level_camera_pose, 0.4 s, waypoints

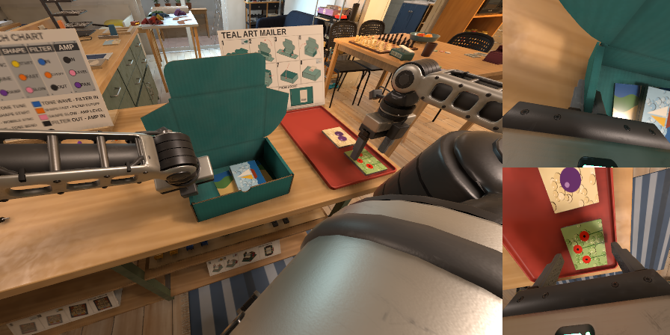R 343 356 409, 0 100 0, 95 0 31, 89. L -155 375 303, -18 88 45, 93 1 35, 9. Base. Head -42 46. Camera 399, 0 72 70, 100 0 0
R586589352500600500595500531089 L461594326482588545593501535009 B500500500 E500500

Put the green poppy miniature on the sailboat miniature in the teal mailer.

R586595352500600500595500531089 L461594326482587545593500536000 E501500
